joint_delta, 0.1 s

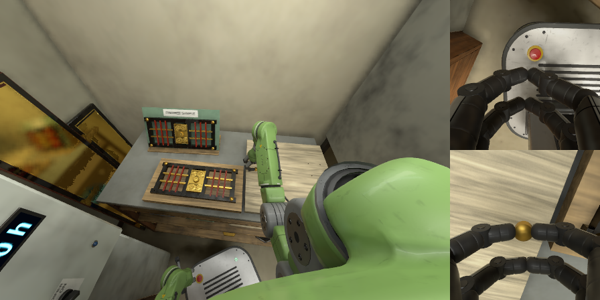R joints 21 -25 77 60 122 145 24, 438 -334 843, 1 -1 -100, 22 98 -1, 12, tips 19 -15 130, 18 13 130, -18 8 128, -18 -5 128. L joints -27 -28 -9 94 19 -68 136, 159 157 492, 0 0 -100, 0 -100 0, 0, tips 18 9 146, 18 -4 146, -18 -6 146, -18 7 146. Torso joints 655. Base. Head -22 50. Camera 102 -30 1497, 59 -24 -77, -38 -92 0

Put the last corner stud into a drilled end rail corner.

R419494497509497511595488t500505497i500491496m500497499r500503498 L500500500499500501499500t500497499i500504498m500504499r500497498 B500500500
